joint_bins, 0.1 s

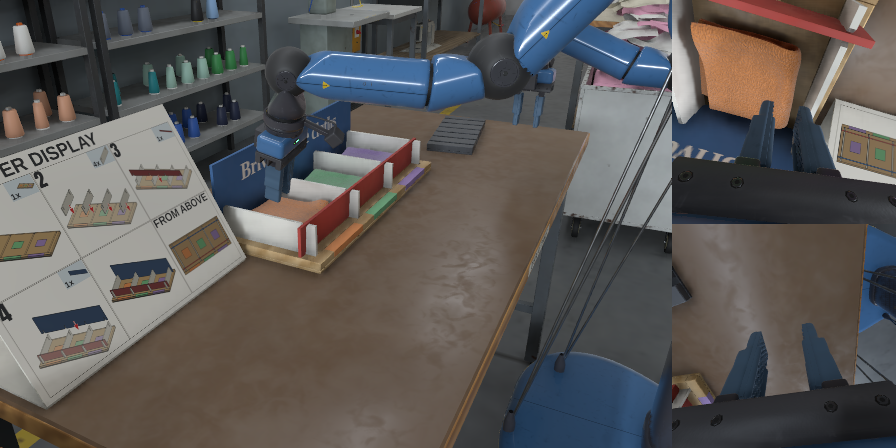R joints 2 -15 126 4 -111 -90, 330 -209 117, 0 7 -100, -100 0 0, 36. L joints 23 34 61 11 -86 -20, 638 410 115, 22 -11 -97, -4 99 -12, 22. Torso joints 757. Base. Camera 94 1237 527, 41 -80 -44, -89 -46 -1

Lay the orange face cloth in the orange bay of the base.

128 128 128 128 128 128 98 129 116 151 124 118 128 98 128 128 128 128
